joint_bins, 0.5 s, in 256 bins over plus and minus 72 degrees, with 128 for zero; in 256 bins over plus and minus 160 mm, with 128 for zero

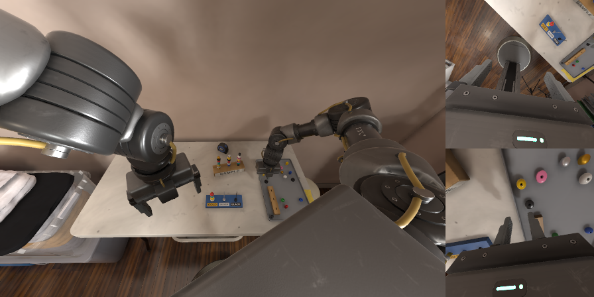R joints 76 59 -118 99 -50 -13 -26, 405 -446 66, 0 0 -100, -45 -89 0, 34. L joints 144 -6 -114 126 -35 27 -136, 317 -10 430, 0 0 -100, 0 -100 0, 110. Torso joints 823. Base. Camera 120 -38 779, 60 -32 -73, -47 -88 0

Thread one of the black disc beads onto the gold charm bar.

126 130 128 123 132 131 121 78 128 128 128 128 128 128 128 255 128 128 128 128
